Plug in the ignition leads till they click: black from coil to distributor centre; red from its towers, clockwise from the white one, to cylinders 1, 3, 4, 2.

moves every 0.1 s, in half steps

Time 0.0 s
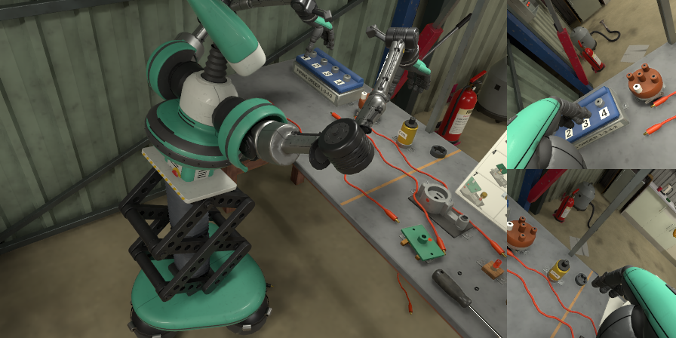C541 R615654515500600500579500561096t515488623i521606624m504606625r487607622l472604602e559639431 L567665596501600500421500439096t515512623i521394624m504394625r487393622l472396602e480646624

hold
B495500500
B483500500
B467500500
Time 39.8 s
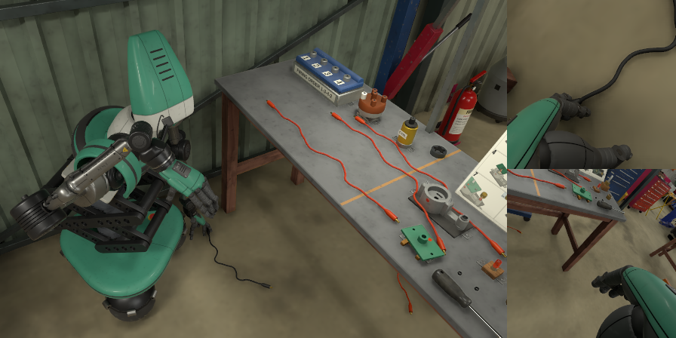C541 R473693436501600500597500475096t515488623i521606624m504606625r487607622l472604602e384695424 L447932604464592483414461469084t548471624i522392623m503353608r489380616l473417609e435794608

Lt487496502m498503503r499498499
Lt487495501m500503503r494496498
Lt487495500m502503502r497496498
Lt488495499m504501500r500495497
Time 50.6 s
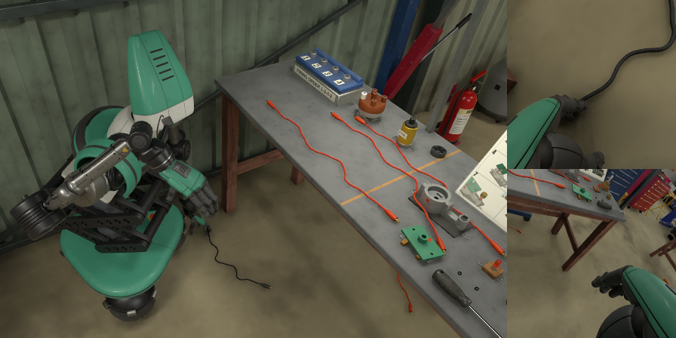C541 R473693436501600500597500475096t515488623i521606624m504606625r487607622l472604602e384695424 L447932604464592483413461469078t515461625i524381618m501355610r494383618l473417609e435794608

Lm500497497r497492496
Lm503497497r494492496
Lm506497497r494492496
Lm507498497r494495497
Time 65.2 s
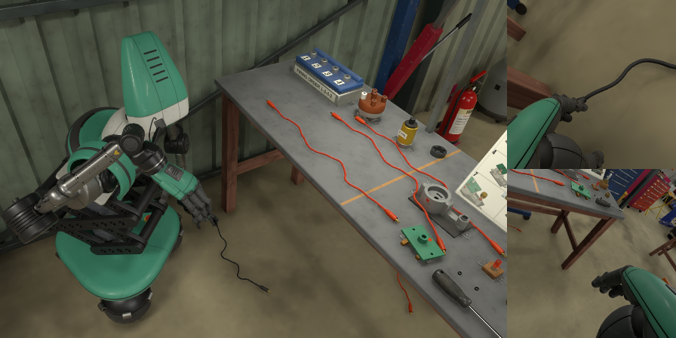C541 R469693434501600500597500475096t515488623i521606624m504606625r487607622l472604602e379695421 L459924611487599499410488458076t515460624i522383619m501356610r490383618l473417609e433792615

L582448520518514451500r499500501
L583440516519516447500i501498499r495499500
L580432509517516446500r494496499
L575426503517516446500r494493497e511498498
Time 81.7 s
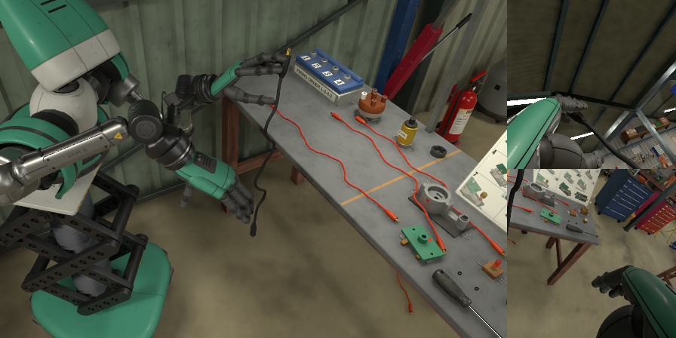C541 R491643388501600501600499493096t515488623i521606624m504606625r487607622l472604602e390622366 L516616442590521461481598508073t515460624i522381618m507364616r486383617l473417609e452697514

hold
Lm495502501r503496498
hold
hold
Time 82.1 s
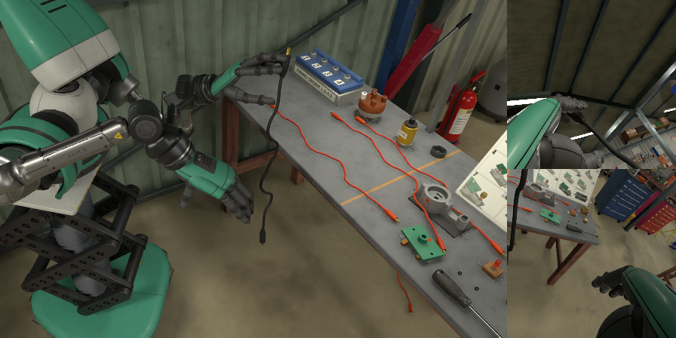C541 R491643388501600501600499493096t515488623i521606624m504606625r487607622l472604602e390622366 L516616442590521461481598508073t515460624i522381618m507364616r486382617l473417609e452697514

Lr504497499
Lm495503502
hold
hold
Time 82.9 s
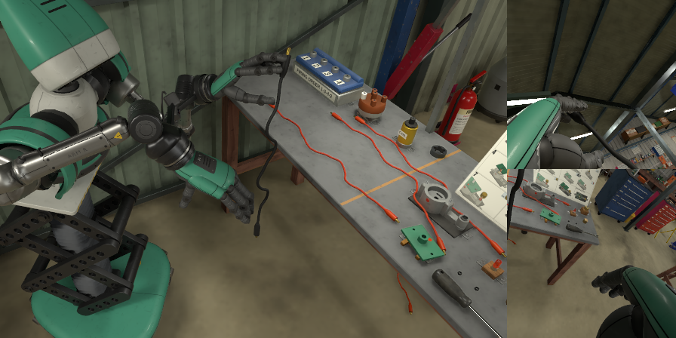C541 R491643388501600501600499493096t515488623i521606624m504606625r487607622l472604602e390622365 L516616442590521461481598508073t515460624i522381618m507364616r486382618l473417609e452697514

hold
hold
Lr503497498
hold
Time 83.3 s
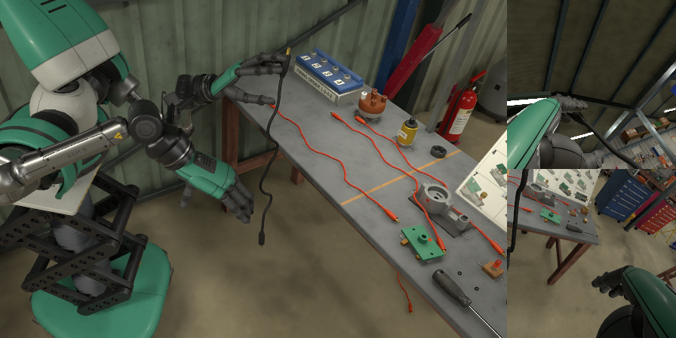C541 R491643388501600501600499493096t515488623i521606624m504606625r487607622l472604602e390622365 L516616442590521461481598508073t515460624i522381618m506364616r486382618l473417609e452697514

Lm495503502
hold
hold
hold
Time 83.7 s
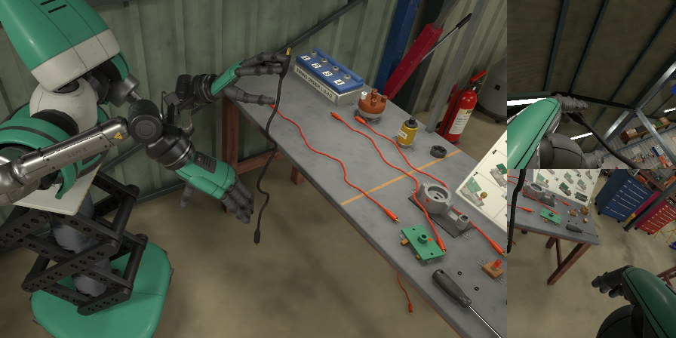C541 R491643388501600501600499493096t515488623i521606624m504606625r487607622l472604602e390622365 L516616442590521461481598508073t515460624i522381618m506364616r485383618l473417609e452697514

hold
hold
hold
Lm496502501
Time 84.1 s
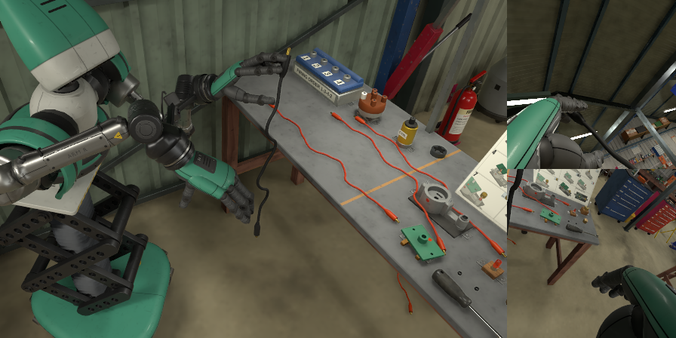C541 R491643388501600501600499493096t515488623i521606624m504606625r487607622l472604602e390622365 L516616442590521461481598508073t515460624i522381618m506364616r485382618l473417609e452697514

hold
hold
hold
hold
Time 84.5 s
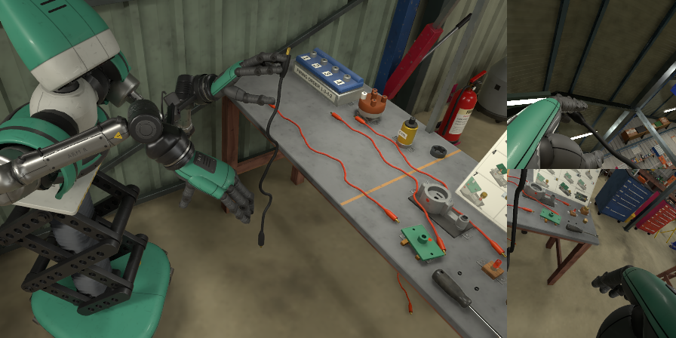C541 R491643388501600501600499493096t515488623i521606624m504606625r487607622l472604602e390622365 L516616442590521461481598508073t515460624i522381618m506364616r485382618l473417609e452697514

hold
hold
hold
hold
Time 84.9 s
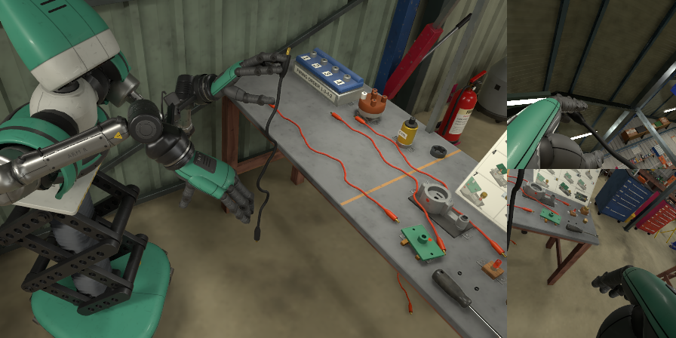C541 R491643388501600501600499493096t515488623i521606624m504606625r487607622l472604602e390622365 L516616442590521461481598508073t515460624i522381618m506364616r485382618l473417609e452697514

hold
Lm495502501
hold
hold
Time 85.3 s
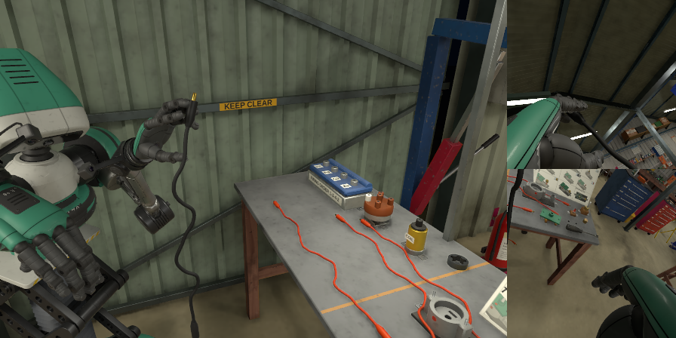C522 R429579345501600500596499471096t515488623i521606624m504606625r487607622l472604602e325558346 L466552393579521442483598512073t515460624i522381618m506364616r485382617l473417609e419633477

hold
hold
hold
hold
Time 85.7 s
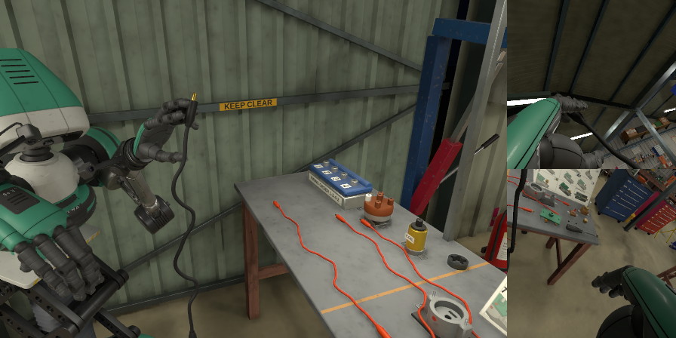C522 R429579345501600500596499471096t515488623i521606624m504606625r487607622l472604602e325558346 L466552393579521442483598512073t515460624i522381618m506364616r485382617l473417609e419633477

hold
hold
hold
hold
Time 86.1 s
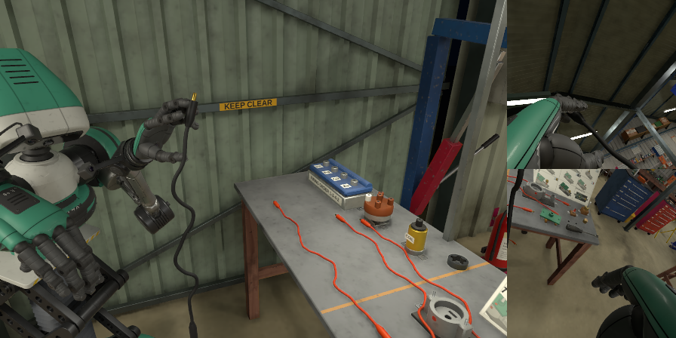C522 R429579345501600500596499471096t515488623i521606624m504606625r487607622l472604602e325558346 L466552393579521442483598512073t515460624i522381618m506364616r485382617l473417609e419633477

hold
hold
hold
hold
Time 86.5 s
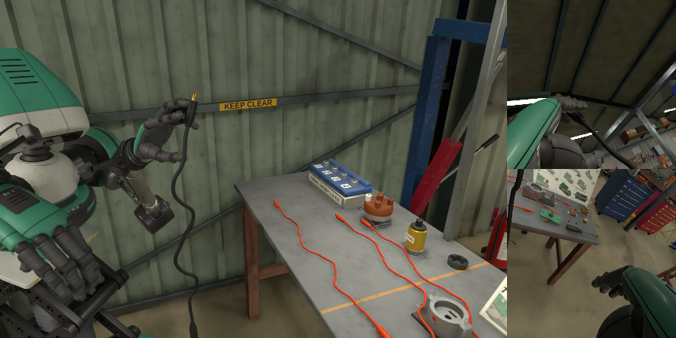C522 R429579345501600500596499471096t515488623i521606624m504606625r487607622l472604602e325558346 L466552393579521442483598512073t515460624i522381618m506364616r485382617l473417609e419633477

hold
hold
Lm496503502
hold
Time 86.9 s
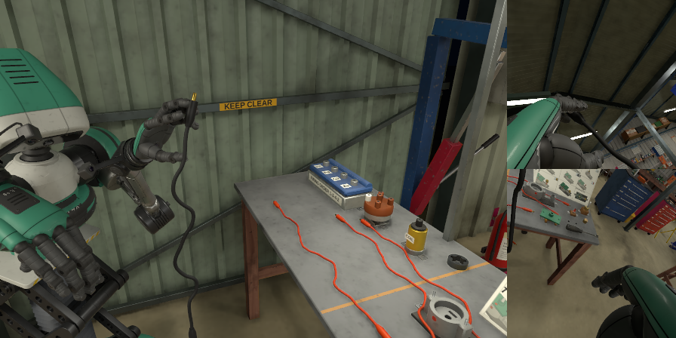C522 R429579345501600500596499471096t515488623i521606624m504606625r487607622l472604602e325558346 L466552393579521442483598512073t515460624i522381618m506364616r485382617l473417609e419633477

hold
hold
hold
Lm496502502
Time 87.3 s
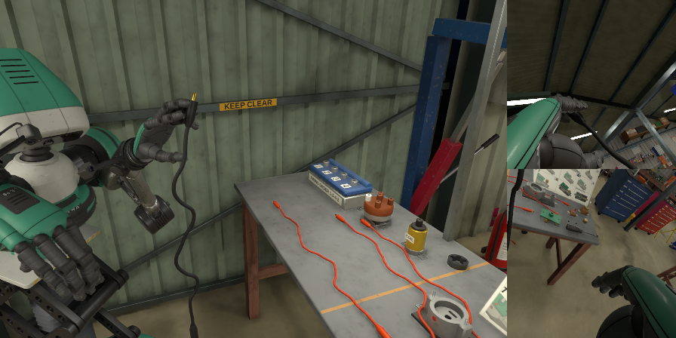C522 R429579345501600500596499471096t515488623i521606624m504606625r487607622l472604602e325558346 L466552393579521442483598512073t515460624i522381618m506364616r485382617l473417609e419633477

hold
hold
hold
hold
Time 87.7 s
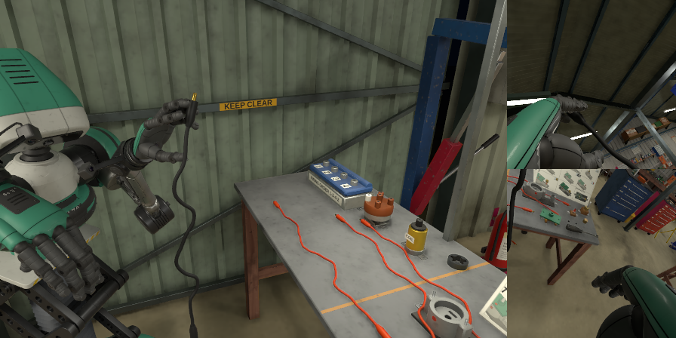C522 R429579345501600500596499471096t515488623i521606624m504606625r487607622l472604602e325558346 L466552393579521442483598512073t515460624i522381618m506364616r485382617l473417609e419633477

hold
hold
hold
Lm496502501
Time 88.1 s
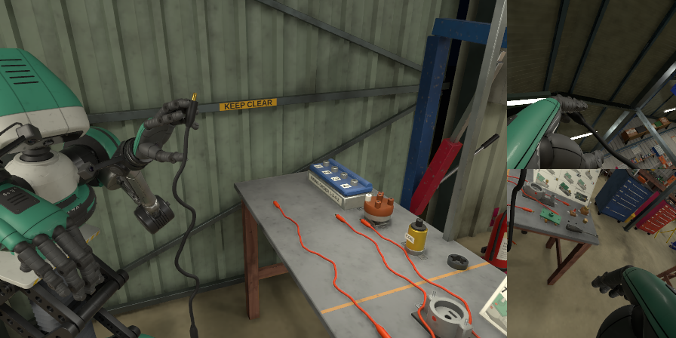C522 R429579345501600500596499471096t515488623i521606624m504606625r487607622l472604602e325558346 L466552393579521442483598512073t515460624i522381618m506364616r485382617l473417609e419633477

hold
hold
hold
hold
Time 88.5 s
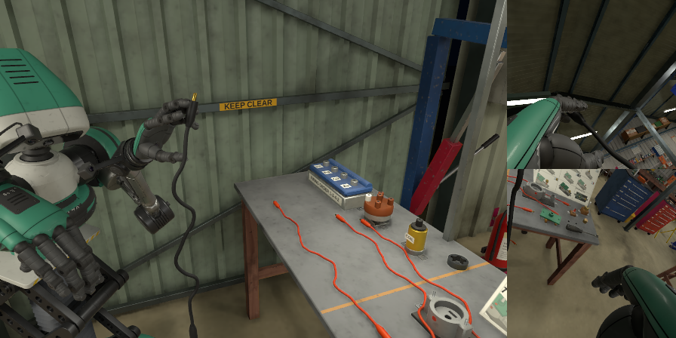C522 R429579345501600500596499471096t515488623i521606624m504606625r487607622l472604602e325558346 L466552393579521442483598512073t515460624i522381618m506364616r485382617l473417609e419633477

hold
hold
hold
hold
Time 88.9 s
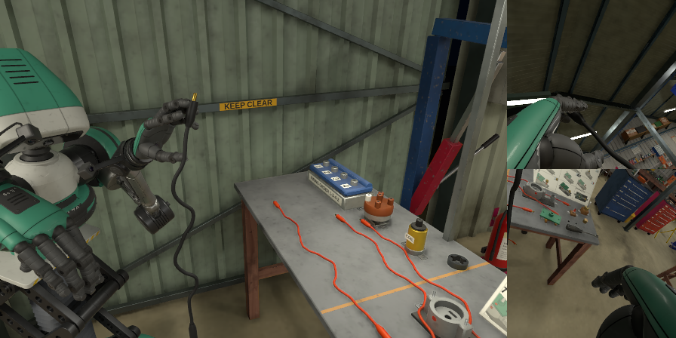C522 R429579345501600500596499471096t515488623i521606624m504606625r487607622l472604602e325558346 L466552393579521442483598512073t515460624i522381618m506364616r485382617l473417609e419633477

hold
hold
hold
hold
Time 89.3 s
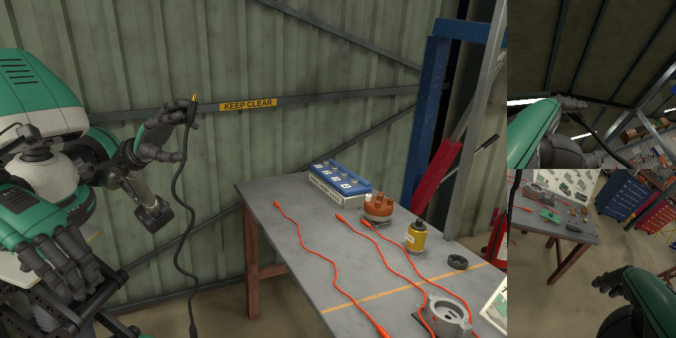C522 R429579345501600500596499471096t515488623i521606624m504606625r487607622l472604602e325558346 L466552393579521442483598512073t515460624i522381618m506364616r485382617l473417609e419633477

hold
hold
hold
hold
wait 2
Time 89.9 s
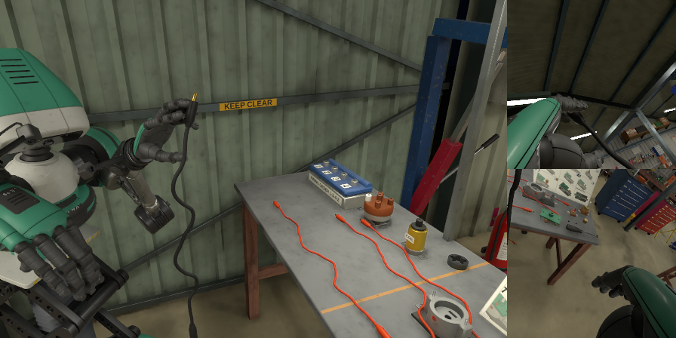C522 R429579345501600500596499471096t515488623i521606624m504606625r487607622l472604602e325558346 L466552393579521442483598512073t515460624i522381618m506364616r485382617l473417609e419633477

hold
Lm495502501
hold
hold
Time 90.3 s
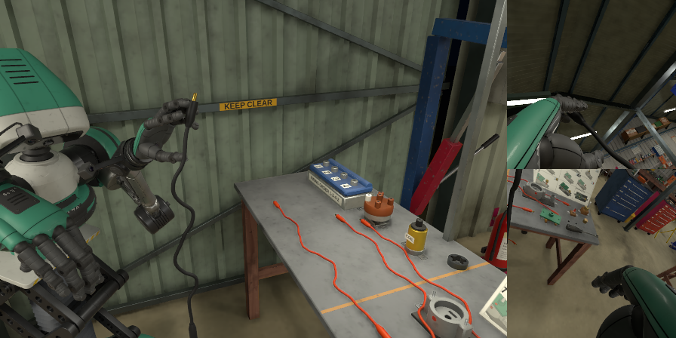C522 R429579345501600500596499471096t515488623i521606624m504606625r487607622l472604602e325558346 L466552393579521442483598512073t515460624i522381618m506364616r485382617l473417609e419633477

hold
hold
hold
hold
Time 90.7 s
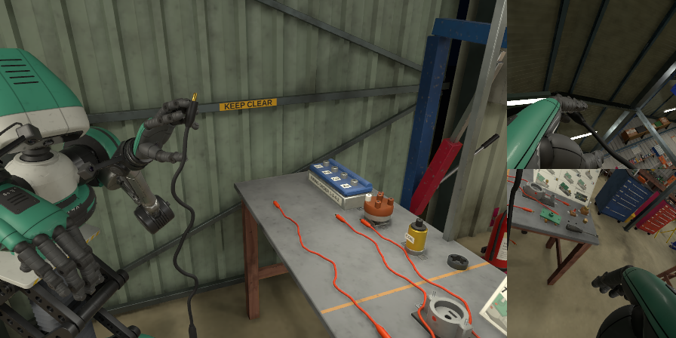C522 R429579345501600500596499471096t515488623i521606624m504606625r487607622l472604602e325558346 L466552393579521442483598512073t515460624i522381618m506364616r485382617l473417609e419633477

hold
hold
B503500503
B508500508
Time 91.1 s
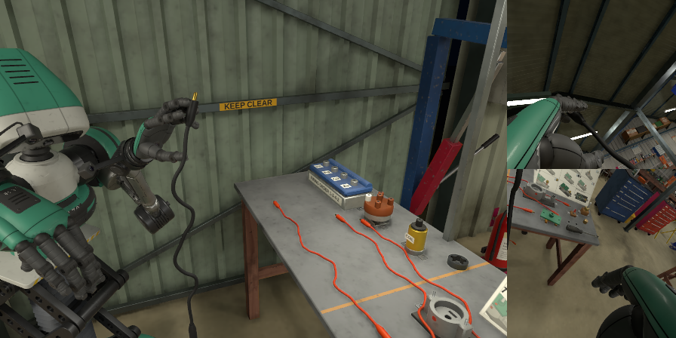C522 R430579346501600500596499472096t515488623i521606624m504606625r487607622l472604602e326558346 L466552393579520442483598512073t515460624i522381618m506364616r485382617l473417609e419633477

B512500513
R506502501499500502500 Lm496502501 B516500517
B521500521
B525500525
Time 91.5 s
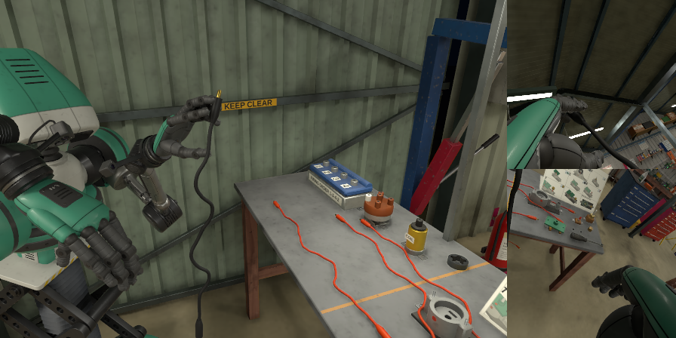C522 R444579349501600500597499477096t515488623i521606624m504606625r487607622l472604602e338558344 L477552398582521447483598511073t515460624i522381618m506364616r485382617l473417609e425633479

B528500529
B530500532
B534500535
B536501538
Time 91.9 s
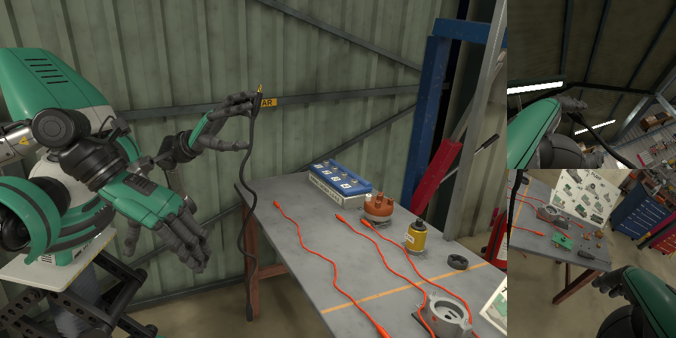C522 R468579356501600500599500486096t515488623i521606624m504606625r487607622l472604602e362558341 L496552408587521455482598509073t515460624i522381618m506364616r485382617l473417609e436633483

R502500501 B539501540
B540501542
L501500503 B541501543
B542501544
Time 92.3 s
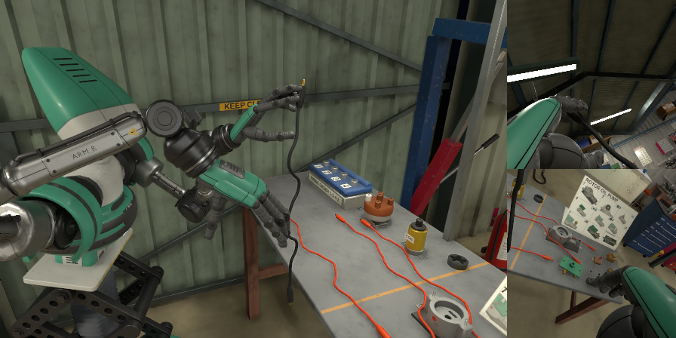C522 R497579369500600500600500499096t515488623i521606624m504606625r487607622l472604602e393558341 L519553425592521466480598507073t515460624i522381618m506364616r485382617l473417609e449633491

B542501544
B542501544
B541501543
B540500541
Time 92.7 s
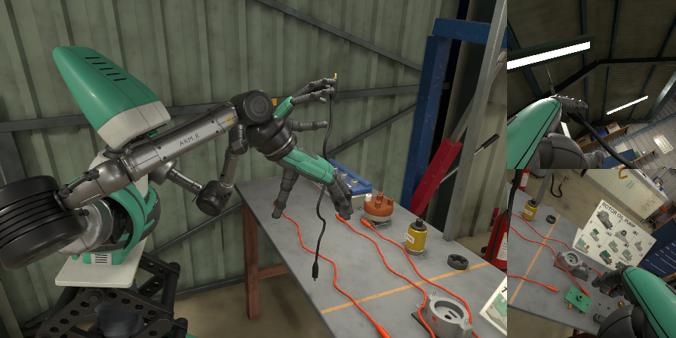C522 R526579386500600500599500512096t515488623i521606624m504606625r487607622l472604602e426558345 L540553444595521478480598504073t515460624i522381618m506364616r485382617l473417609e462633501

B538500539
B536500538
Lm496503502 B533501535
B530501532
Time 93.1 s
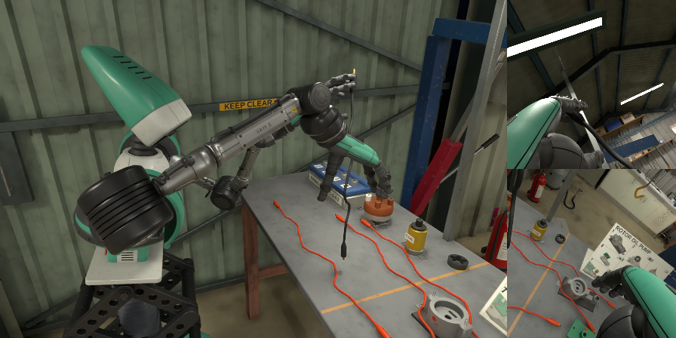C522 R548579403500600500597500523096t515488623i521606624m504606625r487607622l472604602e454558351 L556553463597521489479598502073t515460624i522381618m506364616r485382617l473417609e472633511

B527500528
B524500525
Lm496502501 B520500521
B516500516
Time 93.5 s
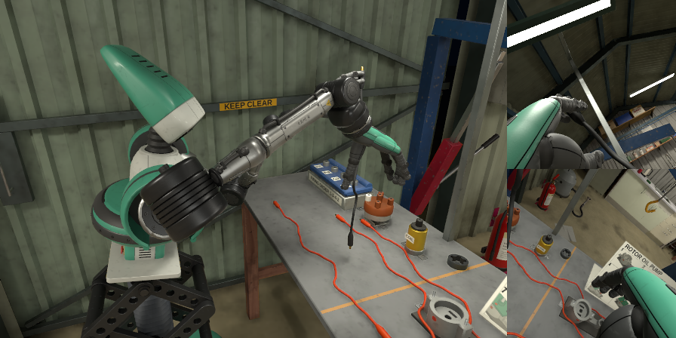C522 R561579416500600500596500529096t515488623i521606624m504606625r487607622l472604602e473558358 L565553475598521496479598501073t515460624i522381618m506364616r485382617l473417609e478633518

B511500512
B507500507
hold
hold
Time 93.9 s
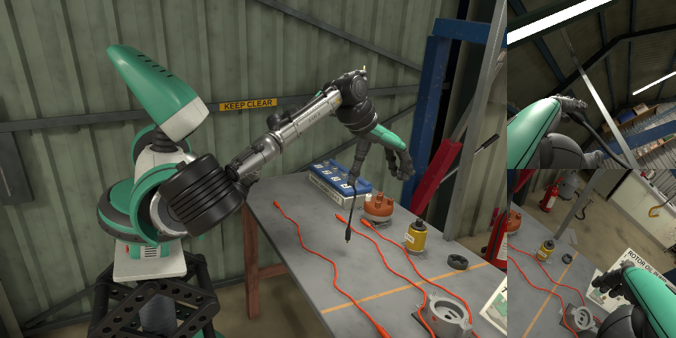C522 R564579419500600500595500531096t515488623i521606624m504606625r487607622l472604602e478558360 L567553479598521497479598500073t515460624i522381618m506364616r485382617l473417609e480633521

hold
hold
hold
hold
